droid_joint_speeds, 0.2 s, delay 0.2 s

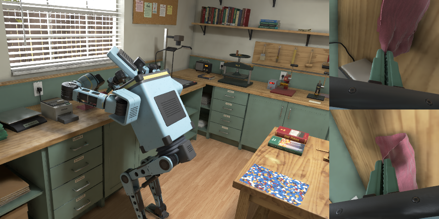R joints 144 37 -101 115 -118 76 -6, 594 -136 125, 66 0 -75, -75 1 -66, 2. L joints 135 29 -91 111 59 -84 -7, 596 88 122, 66 -1 -75, -75 1 -66, 2. Torso joints 282. Base. Camera -915 1332 735, 51 -79 -34, -83 -56 7

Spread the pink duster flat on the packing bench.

[-0.11, 0.04, -0.06, 0.26, -0.20, 0.07, 0.24, 1.00, -0.11, 0.04, -0.07, 0.26, -0.16, -0.07, 0.23, 0.97, 0.000, 0.000, 0.000, 0.00]
